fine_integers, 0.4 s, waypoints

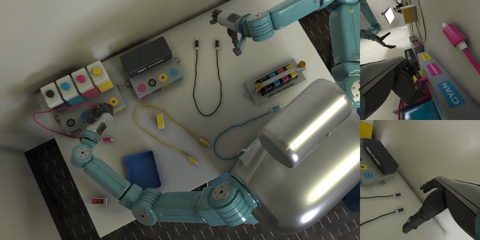R 500 -145 192, 0 0 -100, 100 0 0, 96, tips 15 -12 123, 21 106 124, 4 106 125. L 630 347 61, 84 -24 -49, 25 97 -6, 1, tips 15 -35 106, 18 -57 109, 6 -45 63. Base. Camera 198 320 1407, 14 -12 -98, -66 -75 0
50024,-14511,19169,-22189,-22222,-8,9600,1502,-1203,12307,2122,10563,12425,404,10632,12533,63018,34735,6051,2226,20770,-2142,108,1546,-3495,10632,1829,-5745,10850,643,-4462,6295,0,0,0

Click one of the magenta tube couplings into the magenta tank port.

50038,-14519,19148,-22185,-22219,-10,9600,1500,-1198,12309,2123,10560,12426,403,10630,12534,63013,34687,6013,2231,20740,-2058,1226,1592,-2641,10692,1720,-6651,10767,643,-4362,6695,41,-2,-2
